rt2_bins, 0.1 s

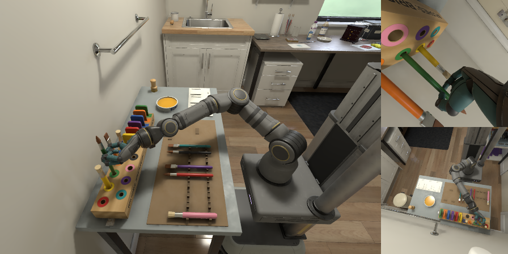R 695 118 155, 100 0 -3, 0 100 1, 2, tips 14 28 90, 15 47 92, 5 37 53. Base. Camera 424 461 577, 1 -75 -66, -100 -2 1

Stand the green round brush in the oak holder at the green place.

0 128 128 124 128 128 128 255 128 128 128 128 128 128 128 128 128 128 128 128
